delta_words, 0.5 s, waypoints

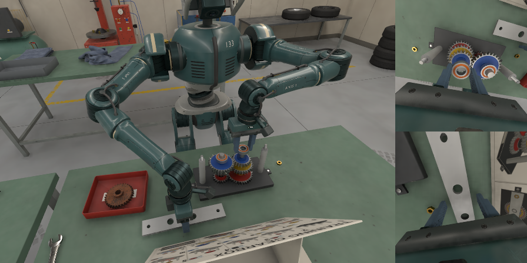R -66 624 339, 0 100 0, 22 0 -98, 70. L 139 483 508, -2 100 0, -98 -2 -21, 40. Base. Camera 1443, -2 62 78, 100 3 0

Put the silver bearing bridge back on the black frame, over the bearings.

R down 4 tipaway 0 close 33 L down 8 tipaway 0 close 9 B500500500
